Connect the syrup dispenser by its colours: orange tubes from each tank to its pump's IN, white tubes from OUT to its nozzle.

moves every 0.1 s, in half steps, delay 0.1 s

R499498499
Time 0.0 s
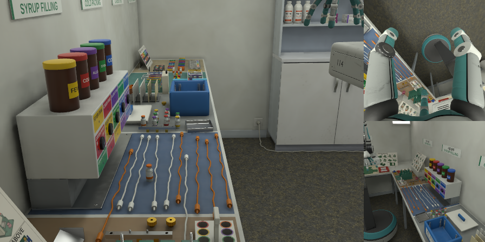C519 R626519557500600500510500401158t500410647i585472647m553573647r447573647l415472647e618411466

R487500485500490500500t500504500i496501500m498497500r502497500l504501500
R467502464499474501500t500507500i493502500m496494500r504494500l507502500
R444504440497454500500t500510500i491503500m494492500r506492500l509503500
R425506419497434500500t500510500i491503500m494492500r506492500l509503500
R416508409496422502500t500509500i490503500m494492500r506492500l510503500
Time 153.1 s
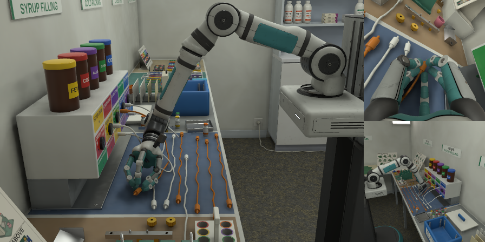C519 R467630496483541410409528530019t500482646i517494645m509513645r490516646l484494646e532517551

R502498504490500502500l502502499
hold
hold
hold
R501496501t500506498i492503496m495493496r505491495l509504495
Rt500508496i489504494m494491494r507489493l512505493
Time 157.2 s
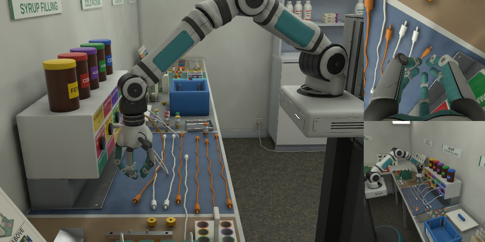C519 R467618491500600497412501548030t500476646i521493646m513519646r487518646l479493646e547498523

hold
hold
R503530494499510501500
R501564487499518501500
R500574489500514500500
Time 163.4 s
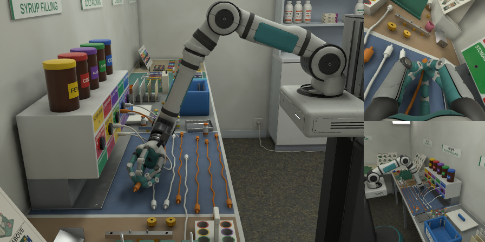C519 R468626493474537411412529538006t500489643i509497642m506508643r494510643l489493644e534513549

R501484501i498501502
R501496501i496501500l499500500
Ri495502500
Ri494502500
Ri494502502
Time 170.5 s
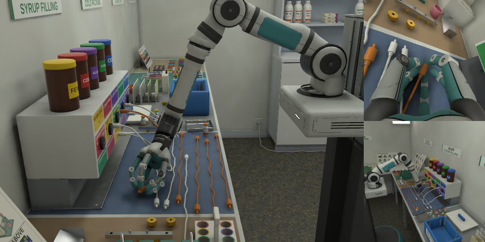C519 R470631493468548419417527549024t500481647i519494646m512516647r488517647l481494647e536510546

Rt500505500i495502500m497496500r503495500l506502500
Rt500505500i495502500m497496500r503495500
Rt500505500i495502500m497496500
Rt500505500i499500500m497495500r500500499l500501499
Rt500507496i489503494m493491494r508489493l512505493
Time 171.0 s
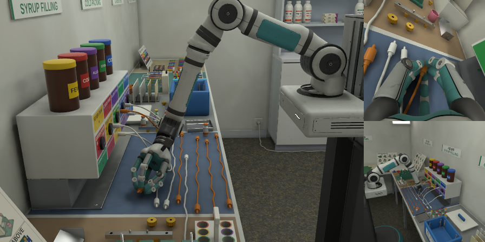C519 R470631493468547418417528548014t500487647i515495647m509512647r491513648l486495648e536510546

R501496501t500516488i477507483m486480482r516478482l525509482
R501494501t500524481i468510473m479471470r521470471l535512471
Rt500523483i471510476m480473473r519472474l532511474
R501494501t500517489i479507485m485480482r514478483l524509483
R501492501r514479483
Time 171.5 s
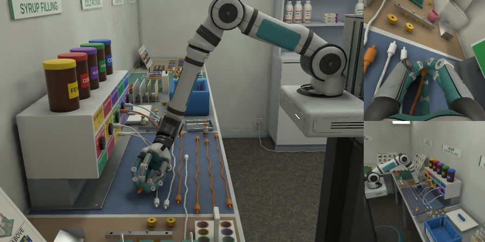C519 R470630493468547418417528548009t500489646i511496645m508510646r493511646l489495646e536509546

R503484503l523509484
R503478503
R501472501
R501468501
R501476501
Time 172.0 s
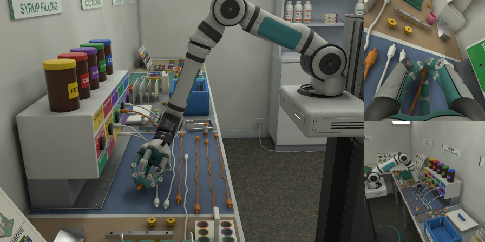C519 R470625493468547418417528548009t500489646i511496645m508510646r493511646l489495646e538505546

R501488501
hold
hold
R529498510501500496500i480507486m484480481r513478483
R559496519501502490500
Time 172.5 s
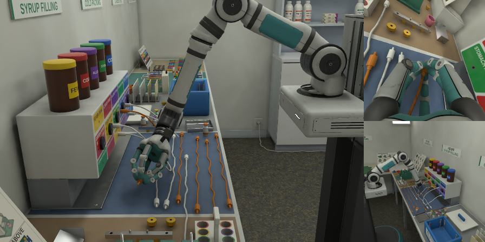C519 R471623493468547418417528548009t500489646i511496645m508510646r493511646l489495646e539503547

R588490532499506486500
R602484545498510482500
R597474563498514482500t500518488i478508485m483478480r514477482l524510482
R582464579501518484500t500521485i475509481m481476476r516475478l527512478
R562454592501524490500t500523483i472509478m480473472r518472475l530512475
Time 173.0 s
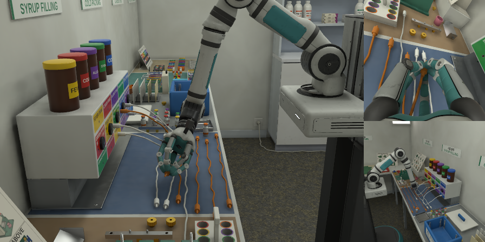C519 R494619505468551421427539555009t500489646i511497645m508510646r492511646l489495646e550489554

R542448602500526497500t500524482i471510476m479472470r519471473l531513473
R523442605500526503500i471510477m479472471l531513474
R507438604500528506500
R501438605503528508500
R498438605505528510500
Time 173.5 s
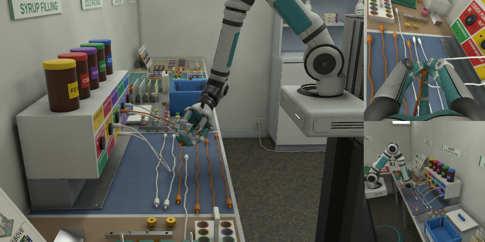C519 R501605533449551431443539572009t500489645i511497645m508510646r492511646l489496646e568475566

R498436605506532511500
R497436603506540511500
R500438600507544510500
R500440600506548508500
R493440602505548510500
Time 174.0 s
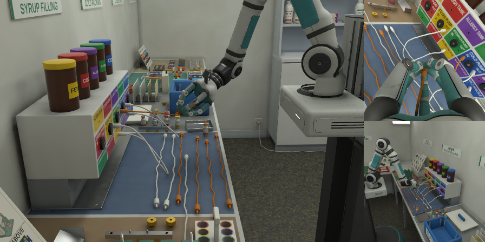C519 R500588561424549457468530590009t500489645i511497645m508510646r492511646l489496646e589466565

R486440601506548511500
R473444600505544510500i472509477m478472470
R457450597502540510500t500523484i470510474m480473473r520472473l533511473
R436460590500534508500
R417472578499528507500
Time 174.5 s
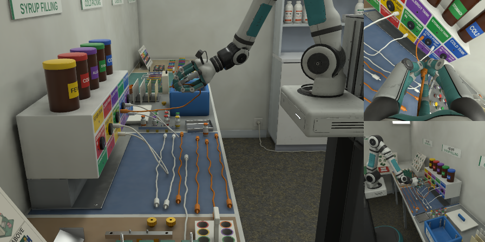C519 R493573589410542492504526596009t500489645i511497645m508510646r493511646l489496646e596463562

R401486563499522507500
R390498551497516506500
R387512543499508507500
R394522535502500507500
R422532523
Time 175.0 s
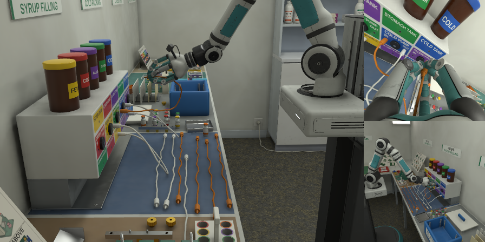C519 R465572605407537505516528595009t500489645i511497645m508510646r493511646l489496646e577472571

R452534510500498500500
R479522502
R494506497t500521485i472509477m482475476r518474476l530511476
Rt500516490i478507484m485480483r515479483l524509483
hold
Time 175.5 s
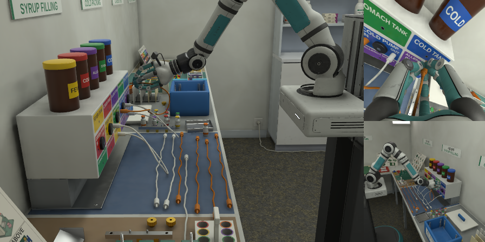C519 R456578608407536503515528595009t500489645i511497645m508510646r493511646l489496646e571477574

Rt500516489
hold
hold
R500498500
R496500499500498503500
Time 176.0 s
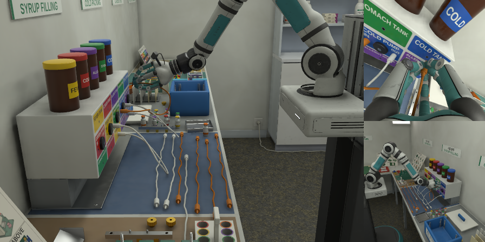C519 R455578608407536503515528595009t500489646i511497645m508510646r493511646l489495646e570477574

R491500498500496503500
R490500499
R492498500
R493498499
R492496500
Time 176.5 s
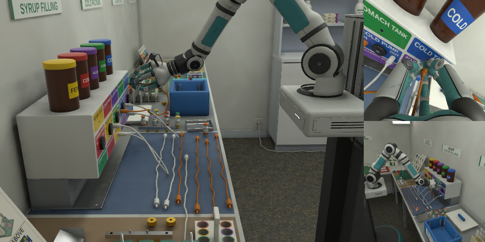C519 R453578607406535502513528595009t500489646i511497645m508510646r493511646l489495646e569478574

R492496500
R501500499t500519487i475508480m483477479r517476479l527510479
Rt500517489i478507483m485480482r515478482l524509482
R503500500
Ri478507484
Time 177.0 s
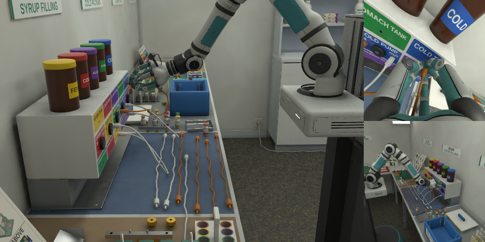C519 R452578607406535502513528595009t500489646i511497645m508511646r493511646l489495646e568478574

hold
hold
Rt500518488i476508482m484479481r516477481l526509481
R497498500
R492498500
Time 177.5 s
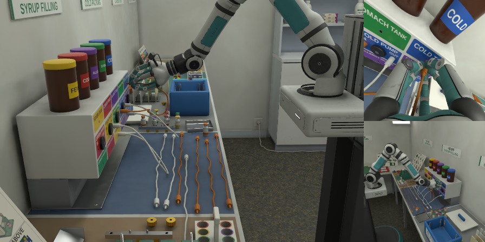C519 R452578607406535502513528595009t500489646i511497645m508511646r493511646l489495646e568478574

R486500501t500520486i473508479m482476477r518475477l528511477
R484500499t500522484i471509476m481474474r519472474l531512474
R479500499t500523483i470510474m480473472r520471472l532512472
R479500499m480473473
R473502500
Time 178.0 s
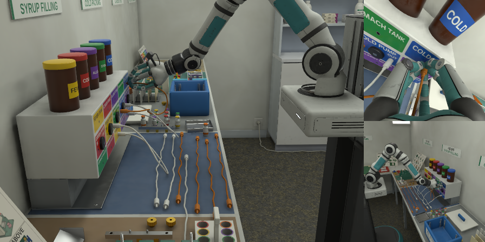C519 R450578607406535502513528595009t500489645i511497644m507510646r492511646l489496645e567479575

R467502500
R467502500
hold
R476502500
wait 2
R489500500t500513492i482505488m489483487r513483487l520507487
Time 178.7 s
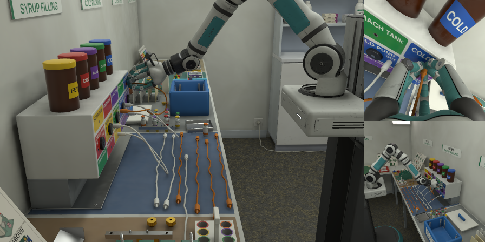C519 R449578607406535502513528595009t500490645i511497644m507511645r492511646l489495645e566480575

R500498500t500501499i498501499m499498499r501498499l502501499
R503498500t500499500i501500500m500501500r499500500l499500500
R506498500
R511498500t500500499m500500499r500500499l500500499
R517498499t500500499i500500499m500500499r500500499l500500499
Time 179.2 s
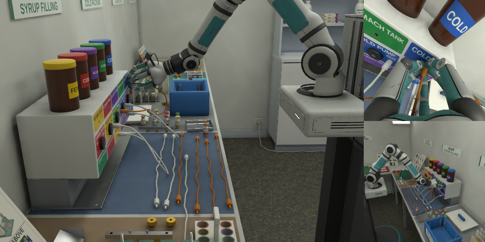C519 R449578607406535502513528595013t500487646i513497645m508513646r490513647l487495646e567479574

R528494499t500496499i503498499m502503499r498503499l497499499
R537488499t500490501i510496501m505507500r495507500l491498500
R540480498t500489502i511495502m506507501r495507500l490498501
R537476499i508497502
R524482500m502502501r499502501l497499501
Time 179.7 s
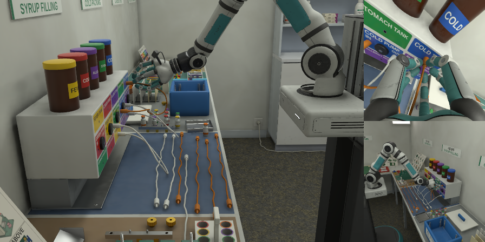C519 R458575607406535502513528595030t500477646i522493646m513519646r486519646l479493646e574474573

hold
hold
hold
R522490485499494499500
R542484463497488494500
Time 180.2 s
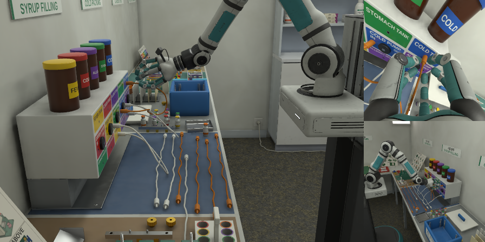C519 R460574607406535501512529595033t500476647i523493646m514520647r485520647l477492647e576473572

R547486429498476490500
R537494398497464486500
R525502384497456483500
R519506382499452480500
R515508381503450476500
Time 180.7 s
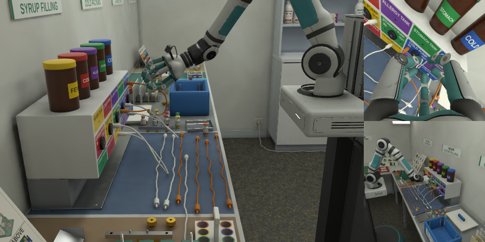C519 R469573582415546474488531594033t500476647i523493646m514520647r486520647l477492647e583468566

R514508379507448474500
R512508378513446474500
R511508376519444474500
R511508376526446475500
R512508378530446476500
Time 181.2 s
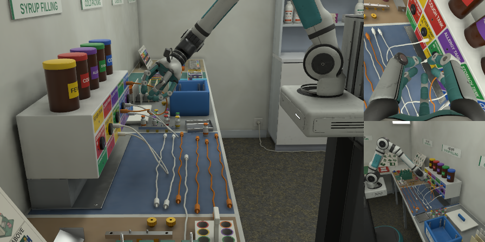C519 R473576549449568448451527583033t500476647i523493646m514520647r486520647l477492647e580468558

R514506376535448480500
R514508376539450484500
R514508376542452490500
R514510376544454494500
R515518378545458498500
